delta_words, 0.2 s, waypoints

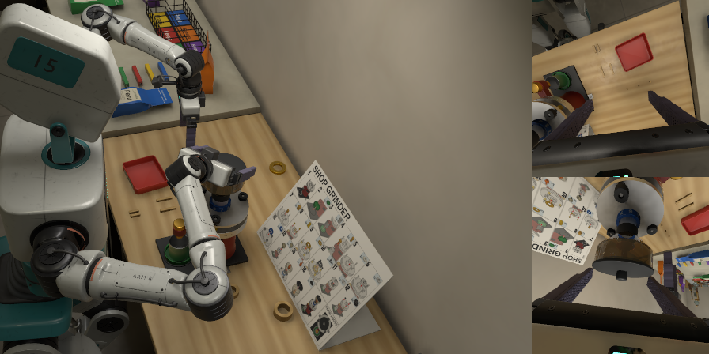R 33 1097 1172, 39 53 76, -89 0 46, 128. L -88 1208 1372, 0 100 0, -21 0 98, 128. Base. Camera 1434, 8 70 71, 99 -12 0

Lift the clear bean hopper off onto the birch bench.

R left 1 down 30 B500500500
